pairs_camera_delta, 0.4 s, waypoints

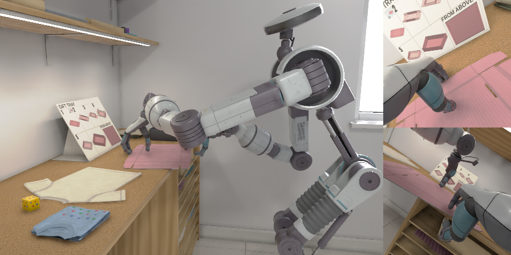R -7 130 1758, -48 86 15, -88 -47 -8, 23, tips 25 28 134, 25 89 135, 8 55 93. L -268 108 1694, 14 98 17, 99 -13 -4, 70, tips 21 -13 153, 30 -103 155, 6 -103 155. Base. Camera 428, 0 -98 -17

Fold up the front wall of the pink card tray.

R: position x=+0 y=+0 z=+0 grip=-1 thumb thumb_x=+0 thumb_y=+0 thumb_z=+0 index index_x=+0 index_y=+0 index_z=+0 middle middle_x=+0 middle_y=+0 middle_z=+0 | L: position x=+6 y=-9 z=-8 rotation rx=-0.1 ry=+0.5 rz=+0.0 grip=-1 thumb thumb_x=+0 thumb_y=+0 thumb_z=+0 index index_x=+0 index_y=+0 index_z=+0 middle middle_x=+0 middle_y=+0 middle_z=-1
